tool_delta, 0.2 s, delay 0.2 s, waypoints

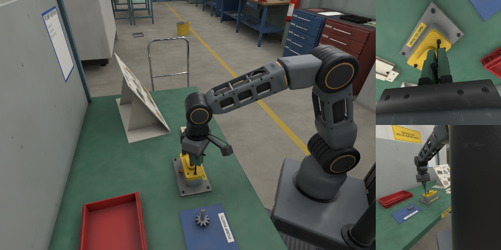R 24 506 510, -1 100 0, -45 0 -89, 4. Base. Camera 633, 0 59 81, 100 1 0

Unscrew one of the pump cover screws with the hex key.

R500502499501500610496 B500500500
